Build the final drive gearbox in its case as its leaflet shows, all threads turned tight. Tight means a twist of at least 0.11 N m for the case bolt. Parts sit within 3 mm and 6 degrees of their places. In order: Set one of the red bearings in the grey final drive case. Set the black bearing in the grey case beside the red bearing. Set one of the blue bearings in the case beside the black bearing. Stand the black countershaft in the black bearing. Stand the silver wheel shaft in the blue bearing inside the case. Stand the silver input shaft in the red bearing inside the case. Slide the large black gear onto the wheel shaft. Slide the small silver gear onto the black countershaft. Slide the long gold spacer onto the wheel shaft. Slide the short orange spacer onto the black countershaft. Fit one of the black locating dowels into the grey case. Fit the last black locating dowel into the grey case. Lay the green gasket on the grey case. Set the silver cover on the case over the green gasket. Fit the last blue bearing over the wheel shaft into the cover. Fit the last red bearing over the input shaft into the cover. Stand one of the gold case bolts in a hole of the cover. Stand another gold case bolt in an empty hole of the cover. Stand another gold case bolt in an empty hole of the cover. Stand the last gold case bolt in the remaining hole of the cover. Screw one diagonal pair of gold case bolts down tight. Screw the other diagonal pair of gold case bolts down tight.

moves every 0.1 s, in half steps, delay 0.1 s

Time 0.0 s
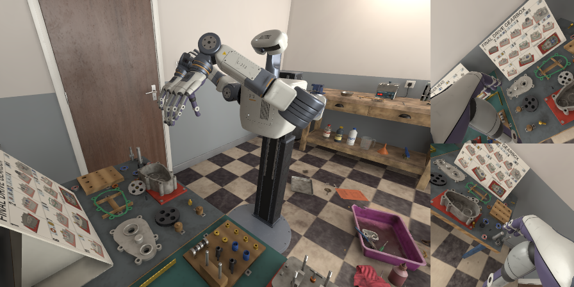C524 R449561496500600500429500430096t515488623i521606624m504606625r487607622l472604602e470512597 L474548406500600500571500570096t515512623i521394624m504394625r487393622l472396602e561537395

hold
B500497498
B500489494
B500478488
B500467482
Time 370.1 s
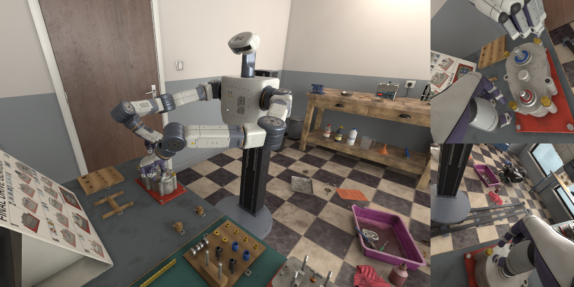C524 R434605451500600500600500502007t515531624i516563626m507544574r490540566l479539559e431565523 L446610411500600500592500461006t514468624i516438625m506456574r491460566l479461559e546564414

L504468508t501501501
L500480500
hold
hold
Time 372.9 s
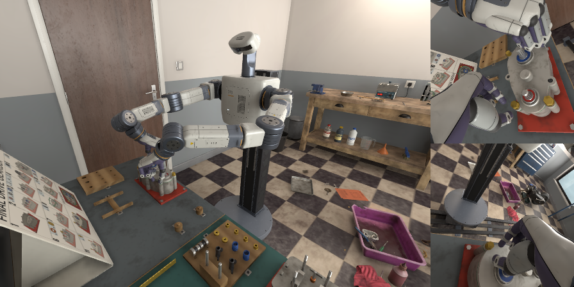C524 R437611448500600500593500536006t517531625i516562625m507544574r490540566l479539559e442561510 L446611408500600501592500461006t516468624i516438626m507456574r491460566l479461559e546565414

R506498545 L533494530t499500500
R491498549i500501501e453506558 L524496543t501501500e535496488
R475500536 L507502546500500500500e512492493
R465500527t510504500 L493502539i502509498
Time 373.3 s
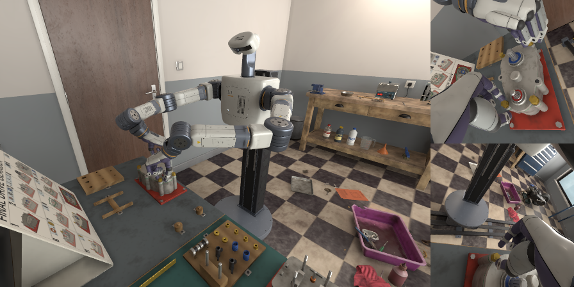C524 R436611455499600499593501536012t506526625i516562626m507544574r490540566l479539559e434563519 L450611414500600500592500462010t514469624i514431627m506456574r491460566l479461559e552564412

R470500501t509507499 L476496520i501506499
R478500475t502502499 L468500500i500501500
R496502456t499500500 L469502471i499499500r499500500
R511500452 L478504458
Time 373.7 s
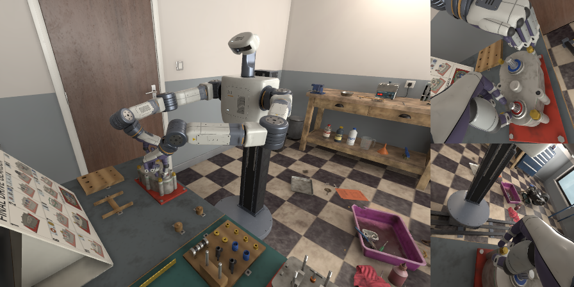C524 R431611454500600500593500536006t517532624i516563626m507544574r490540566l479539559e436562517 L445610417500600500592500461008t516470624i516439625m506456574r491460566l479461559e548564413

R528500459 L492502451t495497500
R531504473i499492498e508490488 L505506450t492496499
R526508498i500497499e468500529 L521512473t491497499
R522502527 L531502504t498499500
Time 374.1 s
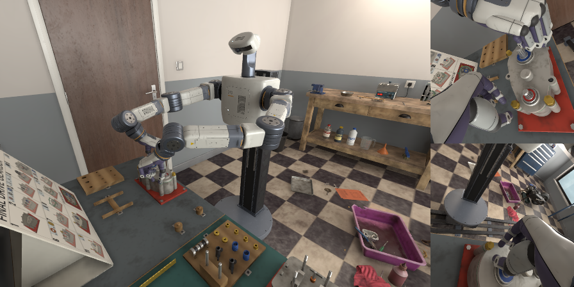C524 R436611448500600501593500536007t517531625i516562626m507544574r490540566l479539559e444560509 L445611409500600500592500462007t516468624i516438625m507456574r490460566l479461559e545564415

R512500547i500501500 L534496528t500501500
R492500550 L523498540
R472500537 L504502539t501501500
R459500525t512504500 L491502528i501509498
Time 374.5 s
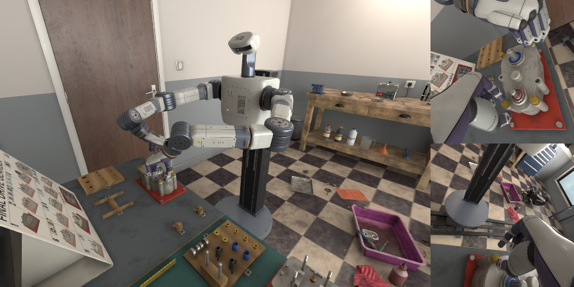C524 R437611455500600499593501537011t503527624i516562625m507544574r490540566l479539559e434561520 L450611414499600500592501462010t515469624i514431626m506456574r490460566l479461559e552565412

R459500503t515507500 L484488509
R471500475t504503499 L485478490i500501500e485484504
R493500454t499500500 L490472476
R512500450 L493472475
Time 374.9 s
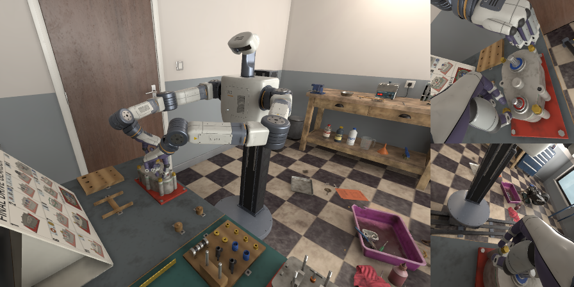C524 R430611454500600500593500536006t517532624i516563626m507544574r490540566l479539559e436561517 L447608415500600500592500462007t515469624i515438625m506456574r490460566l479461559e550563413

R532500461 L496480485
R542500471i496496499 L498494489
R521490495i497491498
R503478514500508500500i499498500
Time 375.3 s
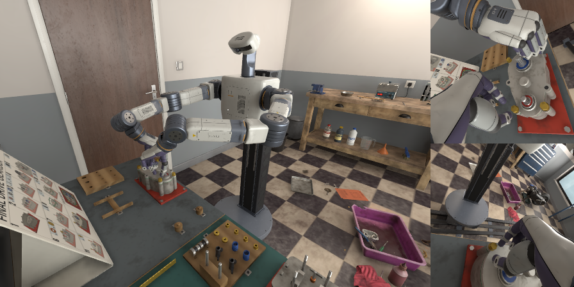C524 R435611449500600501593500537007t515531624i515563626m507544574r490540566l479539559e443560510 L447604412500600500592500462007t515469624i515438625m506456574r490460566l479461559e548561413

R492468519498540499500e445488559
R493468510498568499500e437496578
R496478502498554499500
hold
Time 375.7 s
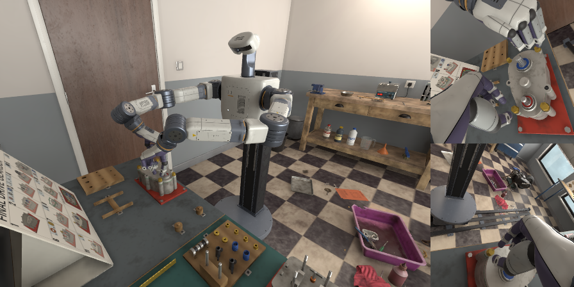C524 R434604452500600500600500504007t515531625i515562626m507544574r490540566l479539559e430559524 L446604413500600500592500462007t515469624i515438625m506456574r490460566l479461559e548561413

R502500497500504500500
hold
hold
hold
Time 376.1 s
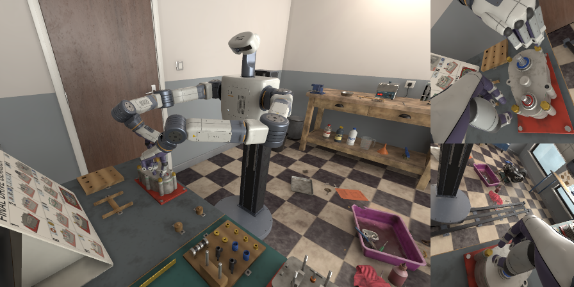C524 R435604451500600500600500502007t515531625i515562626m507544574r490540566l479539559e430559524 L446604412500600500592500462007t515469624i515438625m506456574r490460566l479461559e548561413

hold
hold
R499500502
R499500502
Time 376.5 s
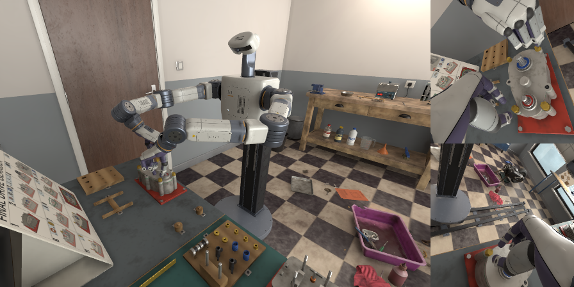C524 R434604451500600500600500502007t515531625i515562626m507544574r490540566l479539559e430559524 L446604412500600500592500462007t515469624i515438625m506456574r490460566l479461559e548561413

hold
hold
L504514505500508500500
L505526511500514500500
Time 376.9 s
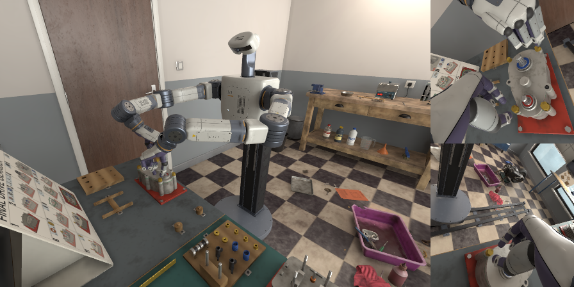C524 R434604452500600500600500502007t515531625i515562626m507544574r490540566l479539559e430559525 L446604412500600500592500461007t515469624i515438625m506456574r490460566l479461559e548561413

L502530508501512498500
L499524502
L493514488
L490506476
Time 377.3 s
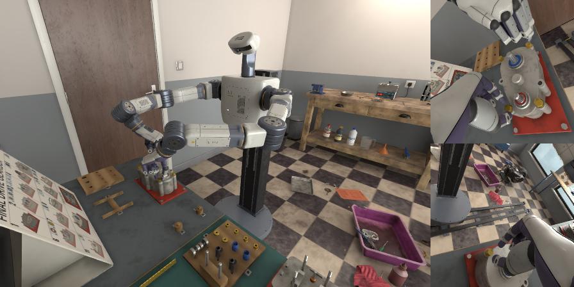C524 R434604452500600500600500502007t515531625i515562626m507544574r490540566l479539559e430559524 L447610413500600500589500455007t515469624i515438625m506456574r490460566l479461559e547564414

L503500478
L520500492
L529500515
L525500534e533496487
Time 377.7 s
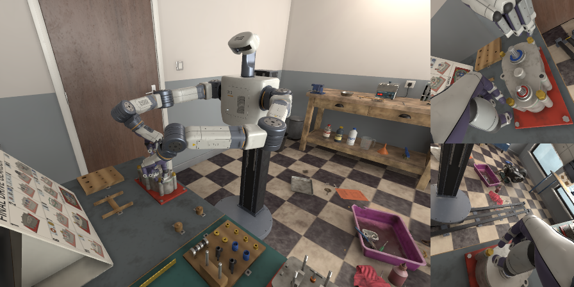C524 R434604451500600500600500502007t515531625i515562626m507544574r490540566l479539559e430559525 L449610411500600500589500455009t515469624i515435626m506456574r490460566l479461559e549565413

L512500547
L498500542i501508498
L478498521
L467502502i500501500
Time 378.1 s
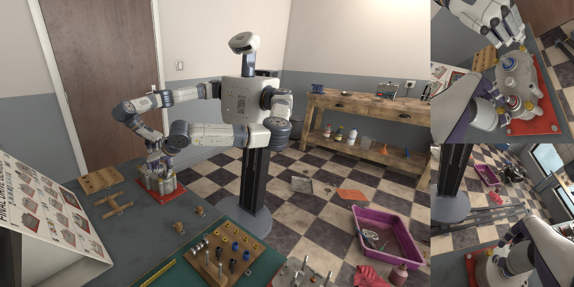C524 R434604452500600500600500502007t515531625i515562626m507544574r490540566l479539559e430559524 L449610418500600500589500455007t515469624i515438625m507456574r490460566l479461559e551564413

L465502476
L473500462
L490500454
L504504455t492496500
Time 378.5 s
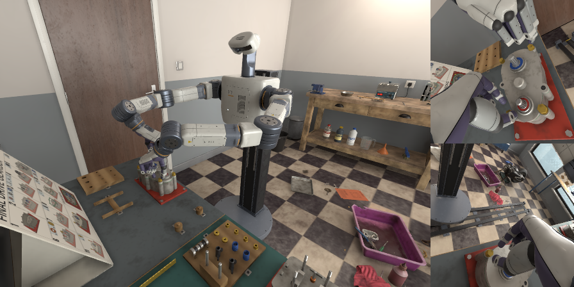C524 R435604452500600500600500502007t515531625i515562626m507544574r490540566l479539559e430559524 L444609414501600500589500455011t524473625i515438625m506456574r490460566l479461559e543565416

L520510475t493496499
L530502499t498499500
L535496524t499500500e544496482
L529498539
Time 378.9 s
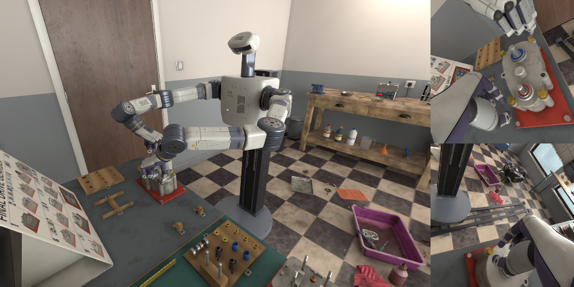C524 R434605451500600500600500502007t515531625i515562626m507544574r490540566l479539559e430559524 L448611410500600500589500455007t514468624i515437626m506456574r490460566l479461559e546565414

L512500547
L497504539i501508498
L478500519
L468502505i500501500
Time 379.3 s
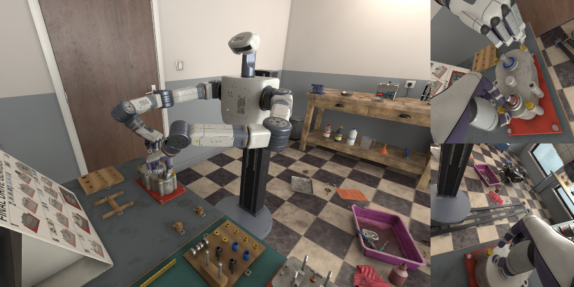C524 R434604451500600500600500502007t515531625i515562626m507544574r490540566l479539559e430559524 L449610417500600500590500455007t515469624i516438625m507456574r490460566l479461559e551565413

L466500482i500499501
L474500463
L488500453
L503502453t492495499
